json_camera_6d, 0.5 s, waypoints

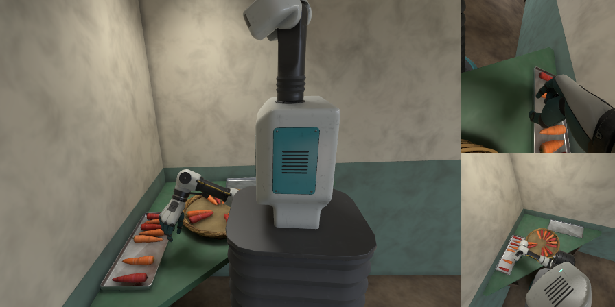R -218 318 987, -6 91 41, -43 35 -83, 19, tips 15 23 124, 16 71 125, 6 43 74, -10 40 66, -21 39 59. Base. Camera 717, -5 -94 -34
{"arm": {"position": [-0.218, 0.318, 0.987], "rotation": [0.899, 0.232, -0.373, -0.434, 0.348, -0.831], "gripper": 0.019, "thumb": [0.015, 0.023, 0.124], "index": [0.016, 0.071, 0.125], "middle": [0.006, 0.043, 0.074], "ring": [-0.010, 0.040, 0.066], "little": [-0.021, 0.039, 0.059]}, "base": [0.000, 0.000, 0.000]}

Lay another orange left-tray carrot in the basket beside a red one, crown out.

{"arm": {"position": [-0.313, 0.349, 0.948], "rotation": [0.995, -0.004, -0.103, -0.095, 0.345, -0.934], "gripper": 0.019, "thumb": [0.015, 0.024, 0.124], "index": [0.016, 0.071, 0.125], "middle": [0.006, 0.044, 0.074], "ring": [-0.010, 0.040, 0.066], "little": [-0.021, 0.040, 0.059]}, "base": [0.000, 0.000, 0.000]}
